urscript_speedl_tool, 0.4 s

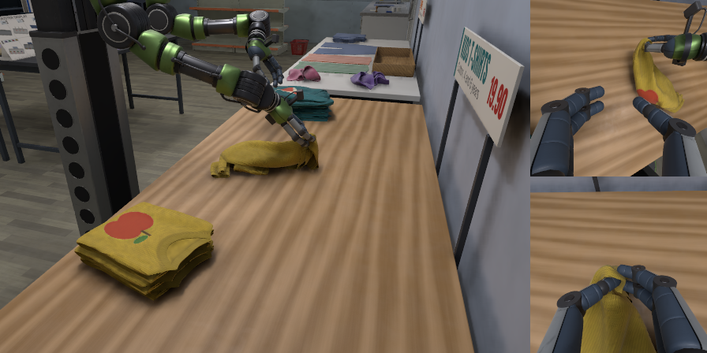R 126 412 1057, 70 71 -9, -12 0 -99, 0, tips 0 -5 140, 12 7 144, -12 8 144. L 24 302 1299, 38 77 -52, -62 -20 -76, 39, tips 0 29 146, 12 -28 147, -12 -28 147. Base. Camera 504, 0 45 89, 100 0 0

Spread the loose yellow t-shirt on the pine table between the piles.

speedl(in_tool([0.000, 0.000, 0.000, 0.00, 0.00, 0.00]), a=5) # right
rq_move(255) # right
set_thumb([0.000, 0.000, 0.000]) # right
set_index([0.000, 0.000, 0.000]) # right
set_middle([0.000, 0.000, 0.000]) # right
speedl(in_tool([0.000, 0.000, 0.000, 0.00, 0.00, 0.00]), a=5) # left
rq_move(174) # left
set_thumb([0.000, 0.000, 0.000]) # left
set_index([0.000, 0.000, 0.000]) # left
set_middle([0.000, 0.000, 0.000]) # left
set_base([0.000, 0.000, 0.000])
